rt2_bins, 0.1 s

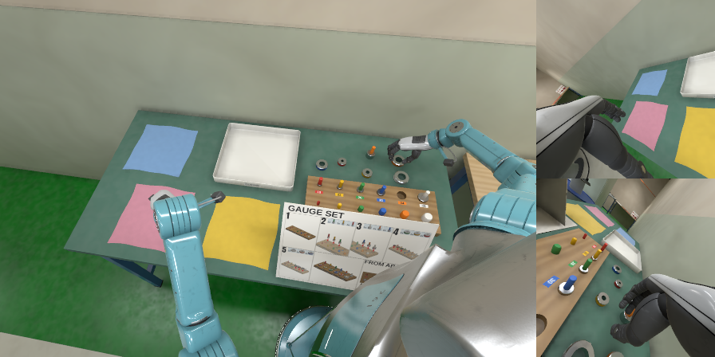R 255 -633 952, 8 2 -100, 94 32 8, 30, tips 15 25 124, 22 69 125, 4 70 126. L 559 83 1191, 0 0 -100, -100 0 0, 96, tips 15 12 123, 21 -106 124, 4 -106 125. Base. Camera 201 138 1834, 35 -38 -86, -75 -66 -2

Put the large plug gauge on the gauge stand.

0 137 126 128 128 129 114 175 128 128 128 128 128 128 128 128 128 128 128 128 128 128 128 0 128 128 128 128 128 128 128 128 128 128 128 128
